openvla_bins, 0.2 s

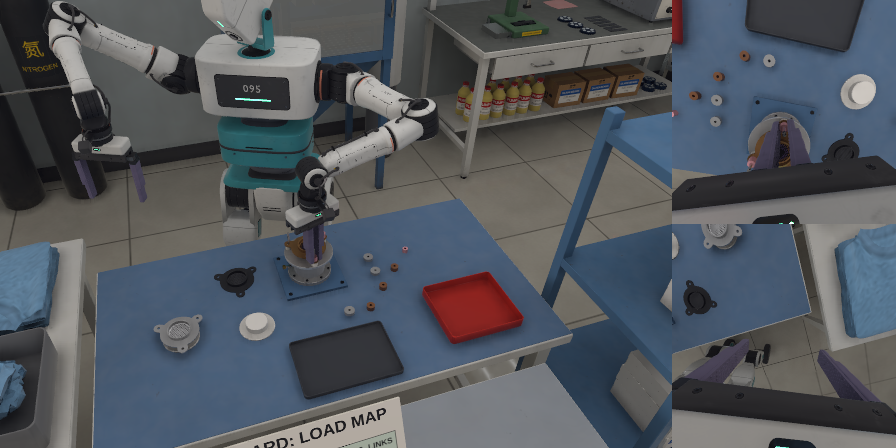R -575 -78 1423, 0 77 63, -99 -8 10, 128. L -57 83 1402, 0 77 63, -80 38 -47, 14. Base. Camera 1068, 0 -77 -63

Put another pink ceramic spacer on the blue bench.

128 128 128 128 128 128 255 128 117 119 128 128 128 0 128 128 128
